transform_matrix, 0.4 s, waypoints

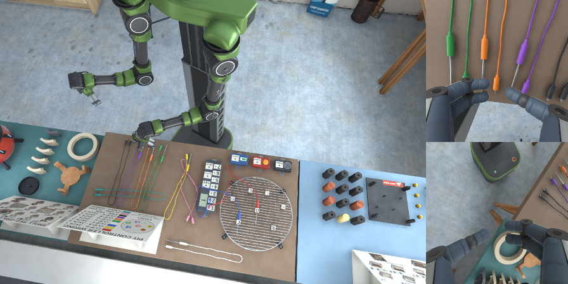R 367 -454 1017, 1 25 -97, 46 86 23, 23, tips 0 -20 130, 12 20 131, -12 19 130. L 412 -83 896, -3 6 -100, 39 -92 -7, 23, tips 0 21 129, 12 -20 131, -12 -20 131. Base. Camera 747 604 2389, -35 -22 -91, -53 85 0
right matrix: -0.888 0.460 0.011 0.367 0.448 0.858 0.250 -0.454 0.105 0.227 -0.968 1.017; gripper: 0.023; thumb: 0.000 -0.020 0.130; index: 0.012 0.020 0.131; middle: -0.012 0.019 0.130
left matrix: 0.920 0.391 -0.027 0.412 0.392 -0.918 0.064 -0.083 0.000 -0.069 -0.998 0.896; gripper: 0.023; thumb: 0.000 0.021 0.129; index: 0.012 -0.020 0.131; middle: -0.012 -0.020 0.131
base: 0.000 0.000 0.000

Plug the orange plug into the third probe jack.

right matrix: -0.888 0.460 0.012 0.367 0.448 0.859 0.249 -0.454 0.104 0.226 -0.968 1.017; index: 0.012 0.020 0.130
left matrix: 0.927 0.373 -0.027 0.406 0.374 -0.925 0.066 -0.081 0.000 -0.071 -0.997 0.845; thumb: 0.000 0.021 0.130; middle: -0.012 -0.020 0.130
